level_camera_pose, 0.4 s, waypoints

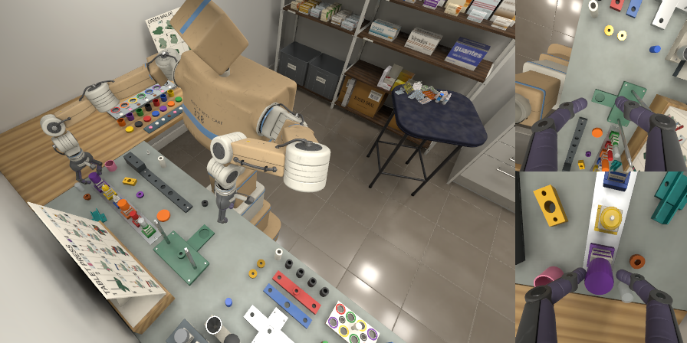R -710 991 693, 0 100 0, -50 0 -86, 40, tips 0 -28 146, 0 29 146. L -68 780 413, 0 100 -1, -30 -1 -95, 37, tips 0 27 146, 0 -27 147. Base. Camera 1081, 3 80 60, 100 -4 0
R323748423500600500450500414040t500500500i500500500 L483695353500600499470499405037t500500500i500500500 B500500500

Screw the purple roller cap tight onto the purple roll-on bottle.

R323748423500600500543500410040i500499500 Lt500499500
